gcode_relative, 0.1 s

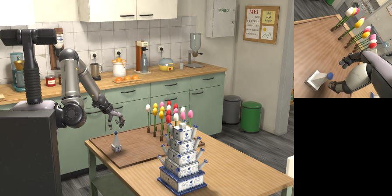R 411 -314 150, 0 0 -100, 49 -87 0, 44, tips 13 11 105, 20 68 106, 6 68 106, -8 34 55. Base. Camera -1342 -463 833, 96 -1 -28, -2 -100 -1

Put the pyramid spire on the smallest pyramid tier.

G91 G1 X-0.7 Y-0.1 Z-0.4
